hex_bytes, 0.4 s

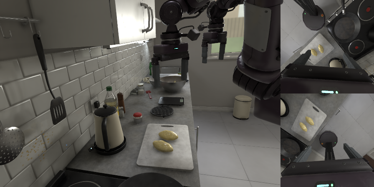R 338 126 785, 0 100 0, 86 0 51, 110. L 97 151 549, 0 100 0, -86 0 -51, 110. Camera 1483, -2 33 94, 100 7 0

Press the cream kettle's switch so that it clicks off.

8038038068008008000007C286983C7FE7B68C9000
